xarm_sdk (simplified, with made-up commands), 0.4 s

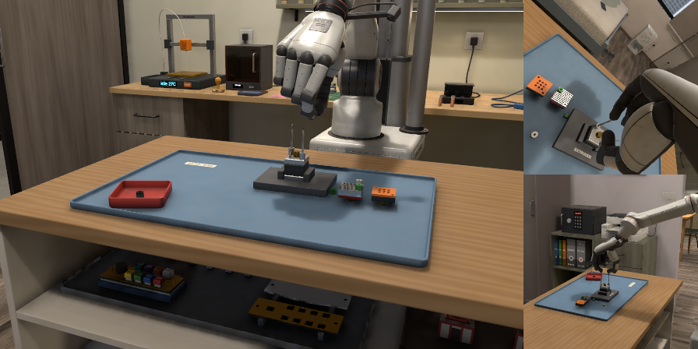R 650 56 139, 1 -14 -99, 100 4 0, 10, tips 24 44 155, 25 88 157, 9 62 105, -14 57 94, -30 55 85. Base. Camera 1500 342 312, -87 -40 -30, -42 91 1
arm.set_servo_cartesian([649.8, 55.6, 139.2, 179.8, 8.0, 92.3])
arm.set_gripper_position(60)
arm.move_thumb(24.4, 44.3, 154.8)
arm.move_index(24.7, 88.5, 156.8)
arm.move_middle(9.1, 61.7, 105.3)
arm.move_ring(-14.1, 57.1, 94.0)
arm.move_little(-30.0, 55.3, 84.6)
base.move(0.0, 0.0, 0.0)

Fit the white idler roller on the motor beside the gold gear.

arm.set_servo_cartesian([615.5, 124.1, 108.3, 180.8, 3.7, 95.0])
arm.set_gripper_position(58)
arm.move_thumb(24.5, 44.3, 154.8)
arm.move_index(24.4, 88.4, 156.8)
arm.move_middle(9.1, 61.7, 104.8)
arm.move_ring(-14.2, 57.1, 94.0)
arm.move_little(-29.7, 55.3, 84.7)
base.move(0.0, -0.1, 0.0)
